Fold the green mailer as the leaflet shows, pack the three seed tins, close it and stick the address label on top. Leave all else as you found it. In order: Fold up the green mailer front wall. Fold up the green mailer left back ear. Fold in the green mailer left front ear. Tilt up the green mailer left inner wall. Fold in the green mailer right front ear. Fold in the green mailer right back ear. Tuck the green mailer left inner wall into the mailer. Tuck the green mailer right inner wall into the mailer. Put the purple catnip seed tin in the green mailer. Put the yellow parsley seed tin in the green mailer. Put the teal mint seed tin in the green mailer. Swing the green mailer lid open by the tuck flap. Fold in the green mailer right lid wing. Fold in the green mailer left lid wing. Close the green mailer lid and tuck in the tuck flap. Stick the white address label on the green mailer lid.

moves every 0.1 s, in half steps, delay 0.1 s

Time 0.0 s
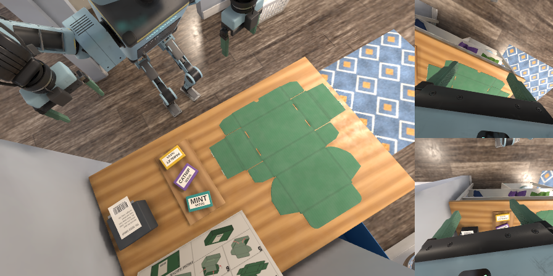C574 R400618306500600500575500566110e340587348 L514627361501600500575500566110e525602433

hold
R500494500 L500494500e503504497
R497480501e494492492 L499480502e507506490
R497464503e492482487 L497464501e504496487
R497454501e495470490 L497452501e497480489
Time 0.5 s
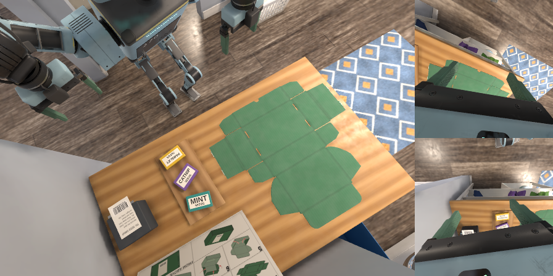C574 R400615307500600500575500566110e339586347 L514624362500600499575500566110e526603431

R500444500498500499500e502462494 L500444500e490464493
R500448500e501462496 L502450501e488456498
R502454501e503462499 L500454500e489456503
R501462498e503464499 L501460498e491460501
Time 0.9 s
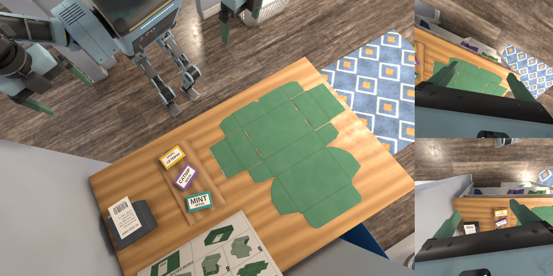C574 R399604307500600499575500566110e339579346 L514613362500600499575500566110e524596430

R501462498e501464496 L501462498e491462501
R501466498502500501500e499466496 L501468498e497462503
R503480499e498472493 L501480498e501470504
Re498490493 L503496499
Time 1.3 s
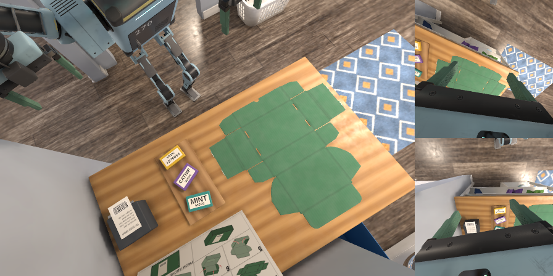C574 R400596306500600500575500566110e339571345 L514605361501600500575500566110e522587430

hold
hold
hold
hold
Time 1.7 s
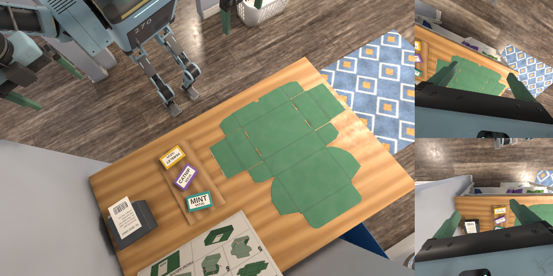C574 R400596306500600500575500566110e339570344 L514605361500600500575500566110e522586430

B500501500
B503503498
B506508496
R503500499 B510513494
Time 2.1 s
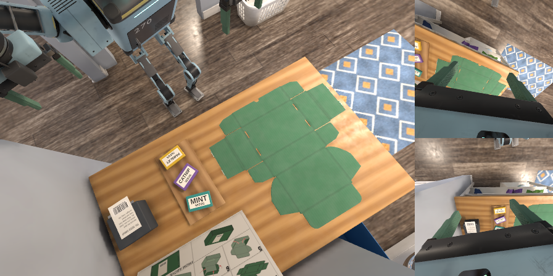C574 R400596307500600500575500566110e340570344 L514605361501600500575500566110e523586430

B513517492
B517521490
B520525488
B522528486
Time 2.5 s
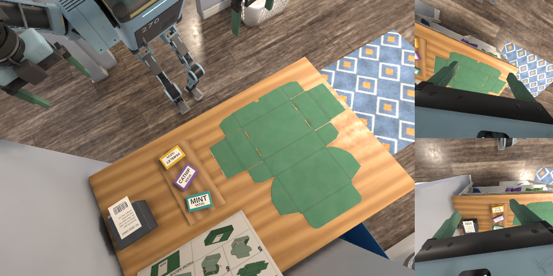C574 R406596307500600500577500564110e346570346 L522605359501600500577500564110e531585428

B524531485
B527534484
B528535483
B529536482
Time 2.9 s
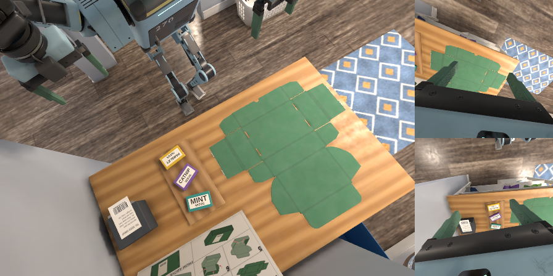C574 R418596309500600500580500560110e358570350 L536605355501600499580500560110e547585423

B530537481
B530538481
B529537482
B529536483
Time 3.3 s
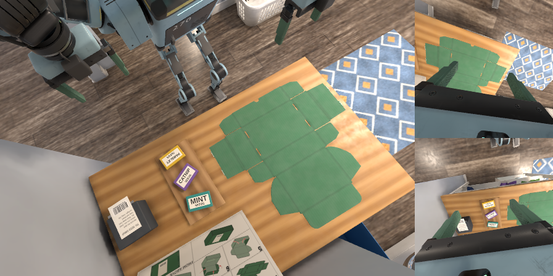C574 R430596309500600500583500556110e373570354 L551605349500600500583500556110e566585417

B528534483
B526532484
B523530486
B521527487
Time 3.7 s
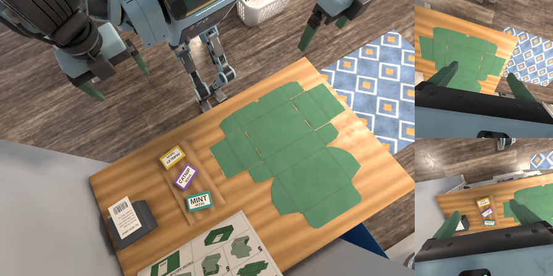C574 R442596309500600500586500552110e388570357 L565605342500600500586500552110e583585409

B518523489
B515519491
B511515493
B508510494
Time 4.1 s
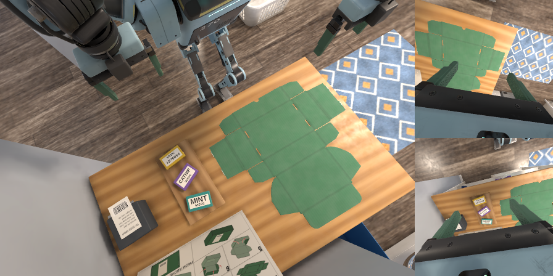C574 R450596308500600500587500549110e398570358 L573605338500600500587500549110e595585404

B504505497
hold
hold
hold
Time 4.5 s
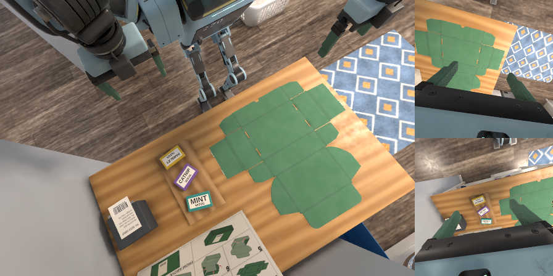C574 R451596308500600500588500548110e400570359 L575605337500600500588500548110e598585403

hold
hold
R530544474491502465489 L496510478488478505486
R558584451482506432477 L494518457477456510472
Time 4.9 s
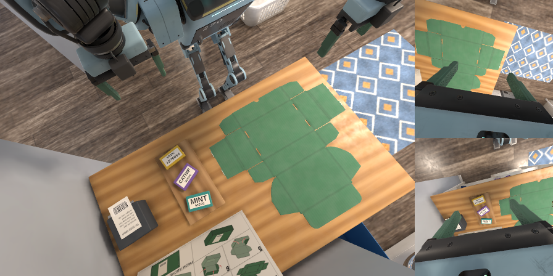C574 R452597308502600499588499548109e400570359 L574605337500600498587501550110e598585403

R565586441477512418500 L490520447475446514500
R565562441473516417486 L492516449477446516475
R563538445471518419500 L496516457478446518500
R557516445469520419484 L497514462478446520484
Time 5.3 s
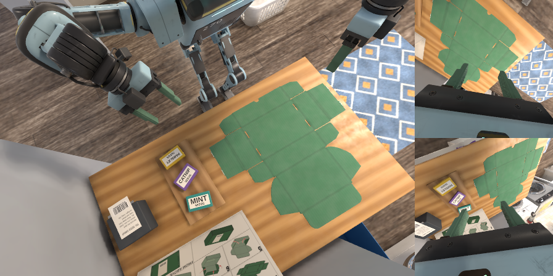C574 R464612297550585482581462545074e383593354 L573609327494598482564518575068e601588403

R547492444463520421500 L499514464480446522500
R539472447458518424481 L499514468484446523483
R532448459450514429500 L500516472488446525500
R524430472445512433480 L502516478490448527483
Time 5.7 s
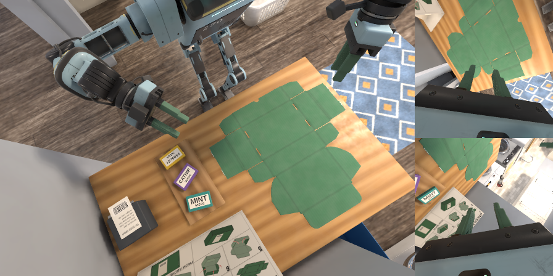C574 R475613285581538457557435550044e375625352 L572612320490593465526536589038e605591405

R519422490444506445500 L503516484492454525500e517506511
R516424505445500457500 L503514488494458522500
R515428517445498465485e511518489 L503512492496462520487
R516436525446496471500 L503514494498464520500
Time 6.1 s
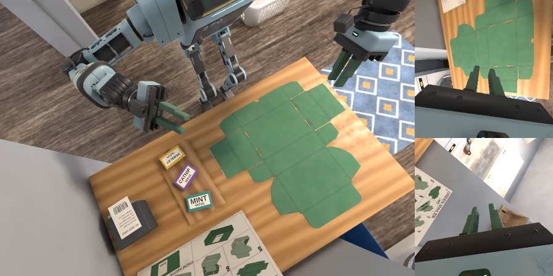C574 R480597282584485449534441573024e376637351 L573615316488589455486543589021e609593407

R517440534446494477500e511498483 L504516494498466520500
R519444542445492481493e518504477 L506518499498464520493
R525448558437490485500e529514468 L508520501500460520500
R534454573427488490500e533514463 L508522503502454524500
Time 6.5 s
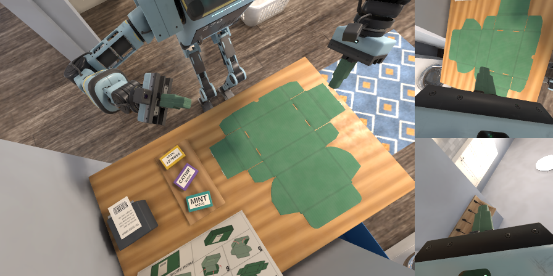C574 R484583290580449469521475594000e379639347 L574619315488586450453539579000e612595409

R543474584420486495500 L511530507506450527500
R551494591417486503500 L515530511506448527500
R559518589417486511500 L517534515508446525500
R561538583416488517500 L518536522510444525500
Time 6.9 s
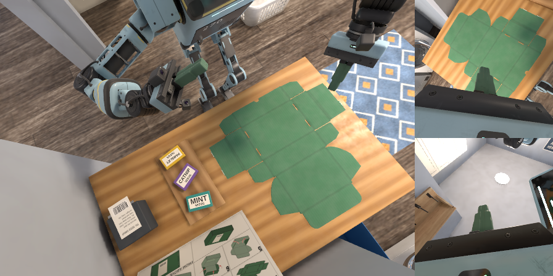C574 R492578306580441505512525596000e387641339 L576624316489585449425527560000e615597412

R564560570418490521500 L520538524510444523500
R565578558419490527500 L524540528510444519500
R563594543421490533500 L525540532513442517500
R558604527423492536500 L529538535513442515500e508492519
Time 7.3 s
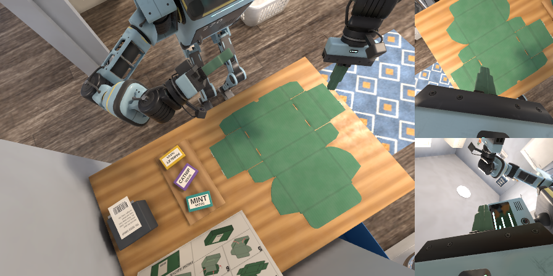C574 R506590322585469542496576565000e396639330 L580632321496588452404509525000e618598415

R550614506424494540500 L531538539513442511500
R543618492426496544500 L532538543513440509500
R532616475426496546500 L534538545512440505500
R522612458428498548500 L536534545510442503500
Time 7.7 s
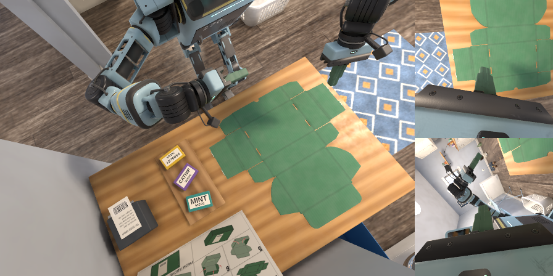C574 R518617324583528549464593507000e406633324 L588642330508592463403499476000e620597419

R511604443430500550500e538456483 L527522534508458501500
R500594434431502552500 L514512521506476501500
R486580425433502555500 L505506510
R477564416435504557500 L502502502500498500500
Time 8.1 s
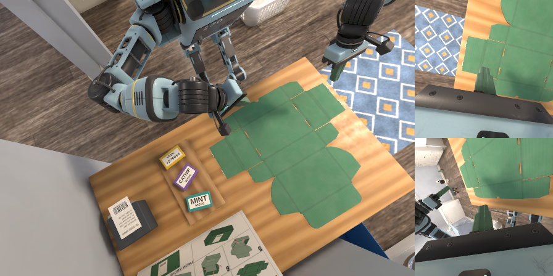C574 R519638311562575522433565465000e415625320 L593646337516594470413500451000e621596421

R469544413435508557500
R465526417437508555500
R469510437452508544500
R479500460467506529500
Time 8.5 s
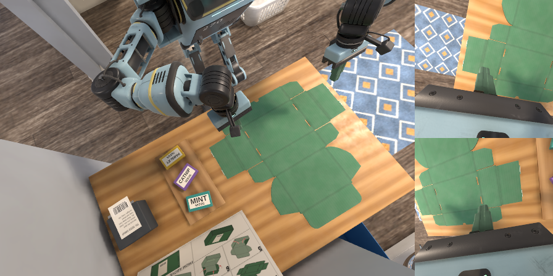C574 R512646294526595481415513449000e424617318 L593646337516594470413500451000e621597422

R490498481483504515500
hold
R500502500500500500500
hold
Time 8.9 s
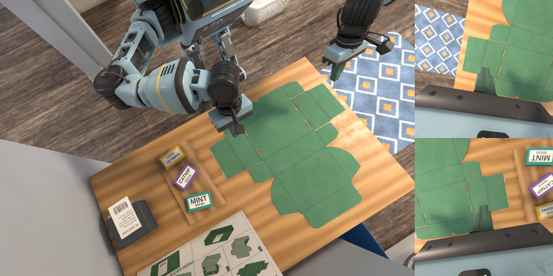C574 R510646290516594470413500451000e427614317 L593646337516594470413500451000e621597422

E502501
E516504
E537510
E552513
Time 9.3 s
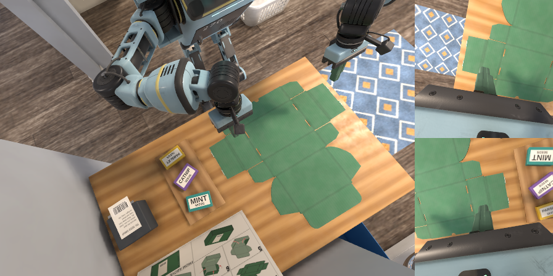C574 R510646290517594470413500451000e427614317 L593646337516594470413500451000e621597422

E548512
hold
hold
hold
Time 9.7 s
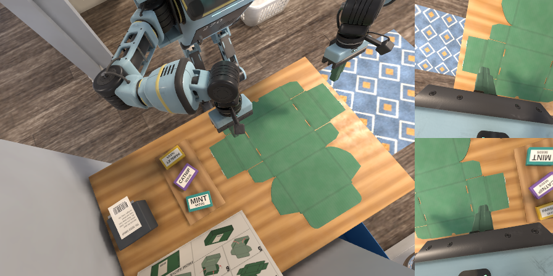C574 R510646290517594470413500451000e427614317 L593646337516594470413500451000e621597422

hold
hold
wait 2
R510528470e509508497 L519528474
R519556439e519518493 L537556449
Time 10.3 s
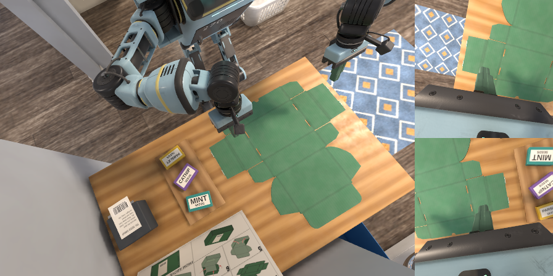C574 R511647289517594470413500451000e427614317 L593647336516594470413500451000e621597422

R526570424 L546572435
R526566424 L546568435e486532458
R526566426 L545566437e483536455
R524566426 L543564438
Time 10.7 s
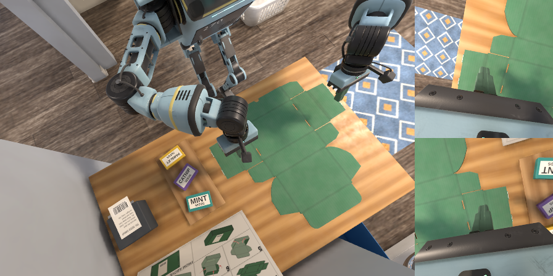C574 R516661274516594471413500451000e434619316 L603661323516594471413500451000e620604414

R524572430 L540572441
R522576438501500498500 L536574446
R517568459 L524564466
R509554478 L510548482499500497500
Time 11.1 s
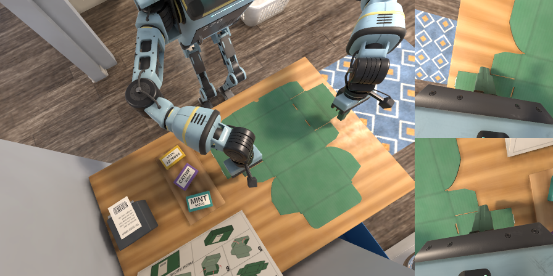C574 R520676260517594471413500451000e444626314 L611676311516594471413499451000e615614404

R504536493 L502530494
R501522498 L500520500
R500514500 L500510500
hold
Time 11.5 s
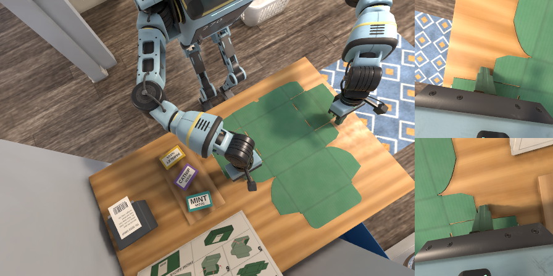C574 R521682258517594470413500451000e446630314 L611682310517594470413500451000e614619402

hold
R494508511 L494508511
R488504524 L486504523
R479504540 L478504541
R471502552 L471504552
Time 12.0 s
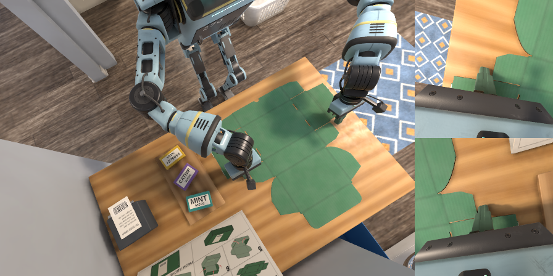C574 R520682259518594469413500451000e443630314 L611681311517593469413500451000e616618404

R468502555 L470504555
R471502552 L471504552
R473502550 L472504550e516482528
R473502550e460494506 L472504550
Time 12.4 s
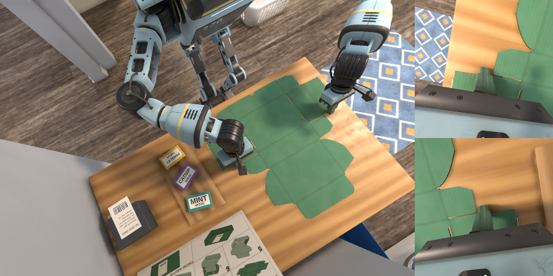C574 R514682270517594470413500451000e433630315 L605681322517594469413500451000e621615411

R472502550 L470504554
R474502548499500502500 L473504552
R480502538 L481504540
R485500527 L485504527
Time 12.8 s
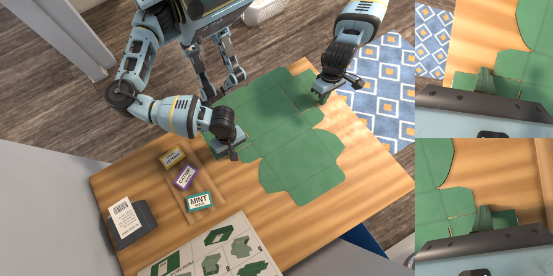C574 R509682281517594470413500451000e425629317 L599681332517594469413500451000e624612417

R491500514 L491504514
hold
hold
hold
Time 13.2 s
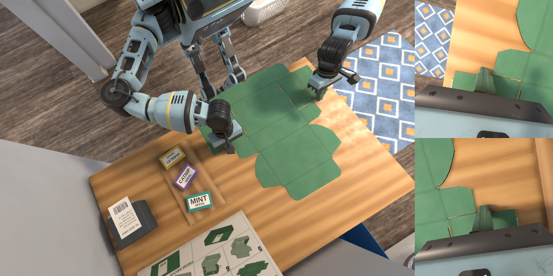C574 R507682284517594470413500451000e422629317 L597681336517594469413500451000e625611419

R500478494 L504480499
R504456493502500501522 L504458501
R529452514504500501500 L483448522
R556464541507500504540 L453462550
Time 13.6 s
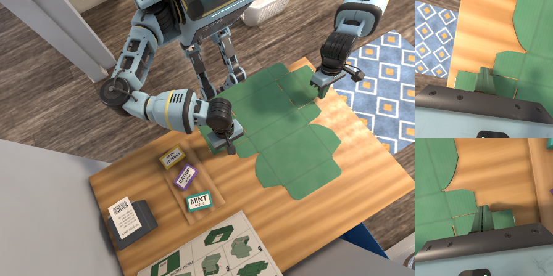C574 R507676284516594471413500451008e423627317 L598676337517594470413500451000e625610419

R569480560507500504529e569480488 L432478562502500501500e500472515
R569496568507502504537 L424494562e495478503
R566504569509500505500 L418500560e492484493
R566508569509500505531 L416500559e486484485
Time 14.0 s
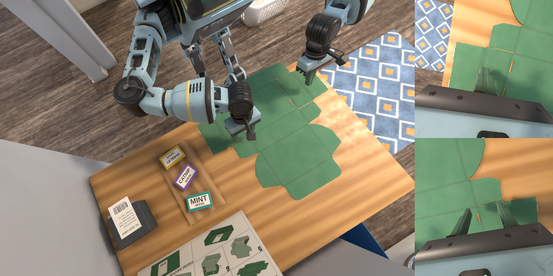C574 R520673295514596475413500451058e436623315 L585672348517594471413500451000e625605422

R569512566507500504500 L416500559e483482480
R567520559507500504510 L419500558e479482474
R550532541506500502500 L419500558e472478468
R529542522 L418502560e465480459
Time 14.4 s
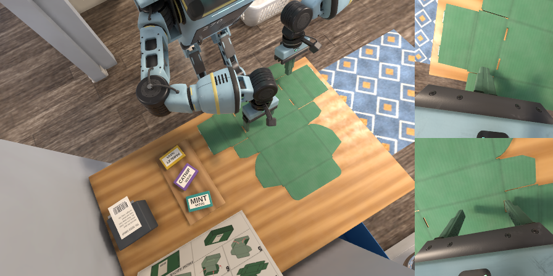C574 R535675309510598481413499451090e452624315 L567672361517594470413500451000e621601418

R510538507 L417510557e461486452
R503528503 L418522554e450496440
R500516500 L425540545e446512432
L440558531e445524434
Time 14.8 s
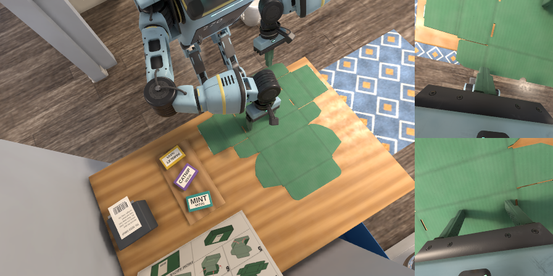C574 R539682312510598481413499452090e457627315 L547675375517594471413500451000e612598407

L472574502501500503500e466540454
L500574479
L512548476502502501500
L509516486
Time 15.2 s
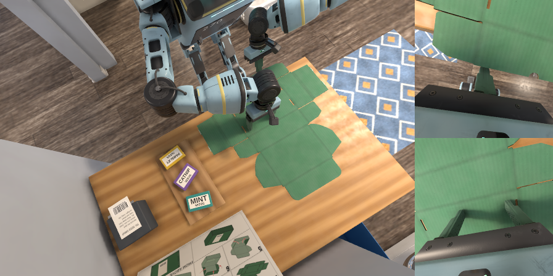C574 R539682312510598481413499452090e457627315 L542689376516594471413500451000e605606397

L504484493
L503464497
L501454498
L501454496
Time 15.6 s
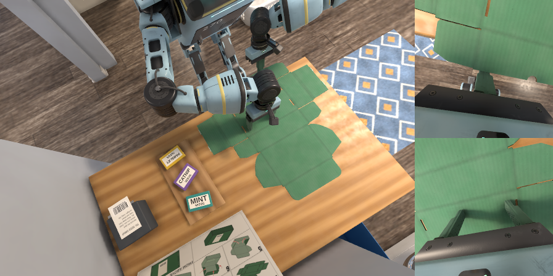C574 R539682312510598481413499452090e457627315 L543686374516595472412500452000e606605398

L506452489e508464521
L510452480
L517452468
R497518501504498501500 L522456459
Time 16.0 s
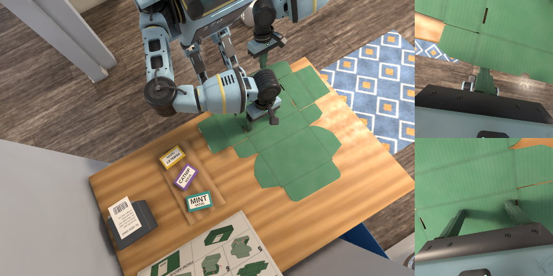C574 R539681311510597480412500452090e457627315 L544676373516595472412501452000e607599402

R497520503 L524464451
L525472447497500501500
L527484448
L529494448e507506504
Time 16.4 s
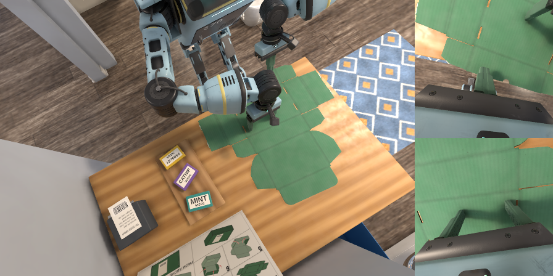C574 R539682311510598481412500452090e457627315 L550669363515595472412500452000e610597406

L529508448e504508499
L526518452
L520524462
L514520475
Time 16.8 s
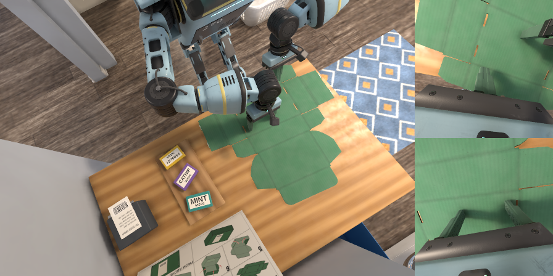C574 R539682311510598481413499452090e457627315 L555671352515595472412500452000e612599406

L506512487
L503498497
L503460511
L512426521502500501500
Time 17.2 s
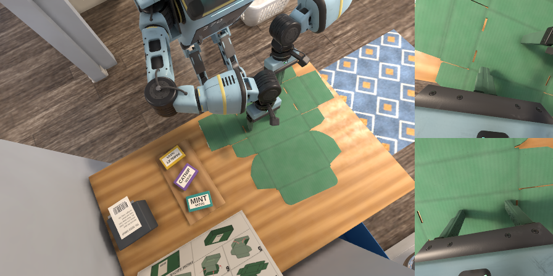C574 R539682311510598481413500452090e457627315 L557672350515595472412500452000e612601406

L544430508505500504500
L578454485511500506500e535494549
L596488468517500507500
L597512458518500510500
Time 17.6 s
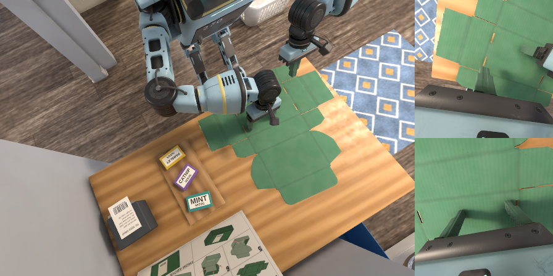C574 R539682311510598481413500451090e457627315 L568659350513596476412500452000e617597415

L596528455518498510500
L595530453516500509500
L590534453516500509500
L584542453515500507500
